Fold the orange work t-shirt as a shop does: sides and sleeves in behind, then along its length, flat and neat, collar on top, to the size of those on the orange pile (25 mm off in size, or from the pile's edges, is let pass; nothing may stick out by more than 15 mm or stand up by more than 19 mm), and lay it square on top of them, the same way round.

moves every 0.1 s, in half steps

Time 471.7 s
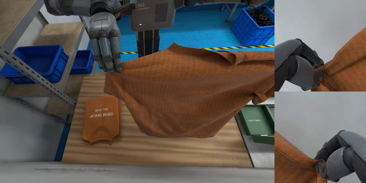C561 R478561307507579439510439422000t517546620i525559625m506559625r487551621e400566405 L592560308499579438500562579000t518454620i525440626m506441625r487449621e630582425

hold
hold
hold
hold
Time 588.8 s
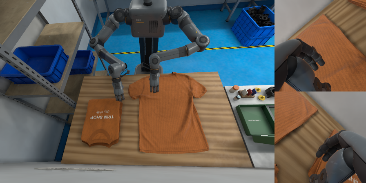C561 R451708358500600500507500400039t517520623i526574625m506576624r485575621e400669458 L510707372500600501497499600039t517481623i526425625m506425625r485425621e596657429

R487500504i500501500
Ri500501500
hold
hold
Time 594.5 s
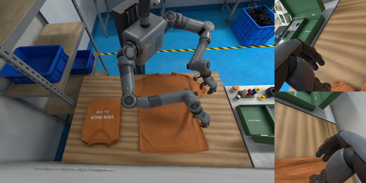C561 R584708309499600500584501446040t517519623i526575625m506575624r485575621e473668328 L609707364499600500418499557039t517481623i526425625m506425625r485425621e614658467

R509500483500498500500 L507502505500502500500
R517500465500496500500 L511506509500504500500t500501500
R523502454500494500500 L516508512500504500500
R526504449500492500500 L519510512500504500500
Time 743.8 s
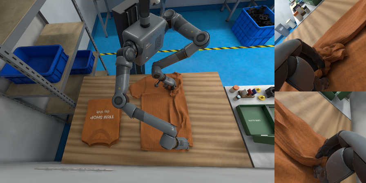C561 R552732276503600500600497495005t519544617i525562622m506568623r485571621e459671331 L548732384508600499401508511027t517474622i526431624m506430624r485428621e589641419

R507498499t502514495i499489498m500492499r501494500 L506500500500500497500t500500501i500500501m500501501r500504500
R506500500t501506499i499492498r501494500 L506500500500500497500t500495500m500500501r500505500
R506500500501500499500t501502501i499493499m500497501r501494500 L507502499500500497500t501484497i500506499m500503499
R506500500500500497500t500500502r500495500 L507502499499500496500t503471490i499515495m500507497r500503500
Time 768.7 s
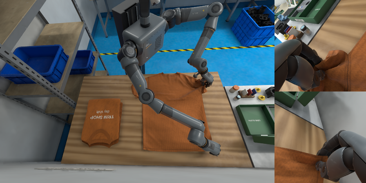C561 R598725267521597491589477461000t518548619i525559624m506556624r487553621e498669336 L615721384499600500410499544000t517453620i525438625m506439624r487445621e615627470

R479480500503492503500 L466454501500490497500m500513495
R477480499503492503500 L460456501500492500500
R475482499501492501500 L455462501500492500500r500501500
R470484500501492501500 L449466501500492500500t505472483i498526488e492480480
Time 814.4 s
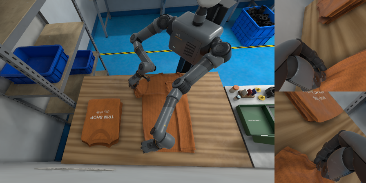C561 R474724386503600501405503468000t516549619i524555623m506558624r487552621e480684483 L497728271499600500597501525000t517457621i524443624m506442624r487448621e554674355

hold
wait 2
Rt506526484r500499500
hold
Rm500486494
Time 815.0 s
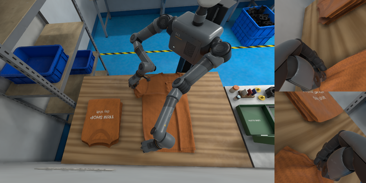C561 R474724386503600502405503468000t516550619i524554623m506559625r487551621e480684483 L497728271499600500597501525000t517457621i524443624m506442624r487448621e554674355

hold
hold
R507480502500502500500 L506492497
R517458504499504501500 L511486498e503508503
R527448503499504501500 L516484499499500501500e505516506
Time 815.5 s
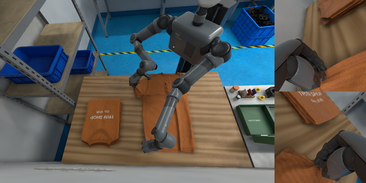C561 R476718387502600501405502470000t516550619i524554623m506559625r487551621e480684482 L499726271499600500597501525000t517457621i524443624m506442624r487448621e554675355

R534446501500504500500 L517488501498500504500e505518509
R540446502500504500500 L520488501500500506500e507516510
R545446502500506500500 L524488500498498504500e507518510
R552448501e490490460 L526488498498498504500t505469482e508520509
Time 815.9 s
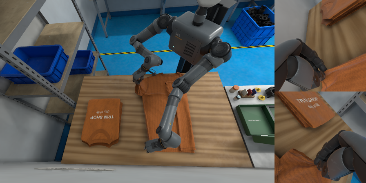C561 R484708387502600500404502473000t516550619i524554623m506559625r487551621e479684477 L503724271496600498597505526000t516455620i524443624m506444623r487448621e556679358

R562450500501504499500e458434454 L525490501500498506500m500510495e508520509
R568456500e439382448 L528494501e510520507
R569462502501504501500e449370441 L528496498500500503500i498524489r500501500e511518506
R572472502501506499500e469384434 L528496498498500504500e513518505
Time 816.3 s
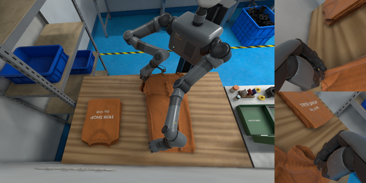C561 R501697387502600500403502476000t516550619i524554623m506559625r487551621e469664466 L509722270492600497596508526000t516454620i524443625m506444623r487449621e558683359

R574480500501506499500e489404429 L527496500500498503500e514518506
R578488499501504499500e502424425 L527500500500498503500m500511495e515518505
R578496499502504496500e513440423 L527502500500498503500t506470482e514518503
R575504499500504497500e520454424 L524504500500498503500e515520505
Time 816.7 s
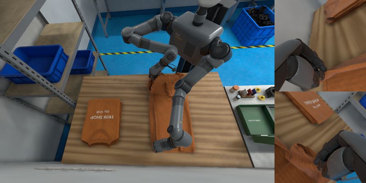C561 R518696387503600500402503480000t516550619i524554623m506559625r487551621e469646449 L515722270490599497595511528000t516454620i524443625m506444623r487449621e561687361

R574512500501504499500e529468425 L523504501500498503500e515520505
R574518500501504499500e534476425 L524504500498498504500t507471483e515518505
R565522500500504500500e536476432 L520506501498498504500e515516505
R538514500e523482460 L511506500500498503500r500501500e511510503
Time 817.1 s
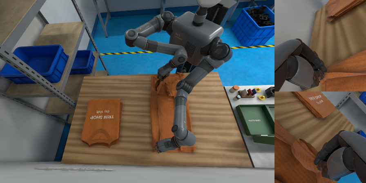C561 R532700387503600500402503483000t516550619i524554623m506559625r487551621e476640433 L519723270487599496595513529000t515452619i524445624m506444624r487449621e564691362

R511504500e506492486 Li498523489
Lm500512494
hold
Lt507472483
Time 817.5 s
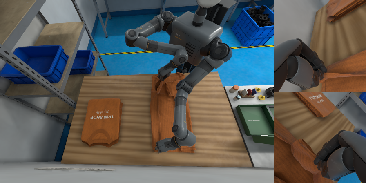C561 R533700387503600500402503483000t516551619i524554623m506559625r487551621e477639432 L519723270487599496595514529000t515452619i524445625m506444624r487450621e565692362

hold
L501500499
Li498523488
L500500500
hold
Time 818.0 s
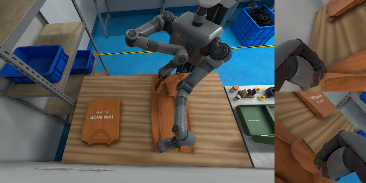C561 R533700387503600500402503483000t516551619i524554623m506559625r487551621e477639432 L519723270487599496595514529000t515452620i524445625m506444624r487450621e565692362

hold
R499500499 L500500500
R496500496 L497500497 B498500500
R493500493 L492500494 B495500500
R490500493500502500500 L490498493 B493500500
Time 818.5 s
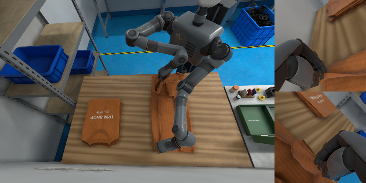C561 R532700386503600501402503483000t516551619i524554623m506559625r487551621e478639433 L519723270487599496595513529000t515452620i524445625m506444624r487450621e565691361

R489498491 L488498490 B491500500
R485500487 L485498487 B490500500
R481500485 L481500485 B488500500
R478500482 L478500482 B487500500
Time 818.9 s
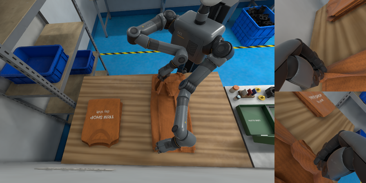C561 R532700386503600501401503484000t516551619i524554623m506559625r487551621e480638437 L519723270487599496595513529000t515452620i524445625m506444624r487450621e569689361

R478500482 L478498482 B486500500
R478500482 L477498481 B485500500
R477500481 L477500481 B484500500
R477500481 L477500481 B484500500
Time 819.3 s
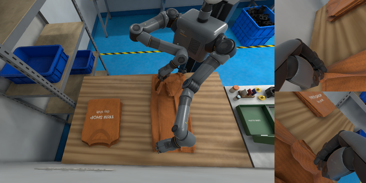C561 R532700386503600501401503483000t516551619i524554623m506559625r487551621e484638443 L519723270487599496595513529000t515452620i524445625m506444624r487450621e573685360

R477498481 L478498479 B485500500
R478498482 L478498482 B486500500
R481500482 L479500484 B487500500
R482502484 L481502485 B488500500
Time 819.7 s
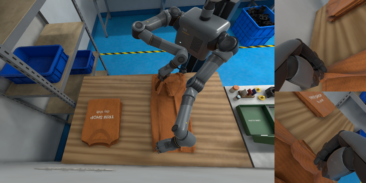C561 R532700386503600501401503483000t516551619i524554623m506559625r487551621e488637449 L519723270487599496595514529000t515452620i524445625m506444624r487450621e578680359

R485500487 L485500487 B490500500
R486500491 L488498490 B492500500
R490500493 L490500493 B493500500
R493500495 L495500494
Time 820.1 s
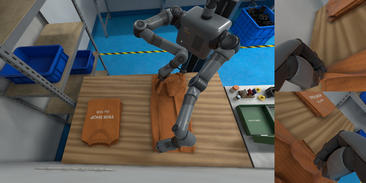C561 R533700386503600501401503483000t516551619i524554623m506559625r487551621e491637452 L519723270487599496595514530000t515452620i524445625m506444624r487450621e581676358

R497498497 L497498497
hold
hold
hold
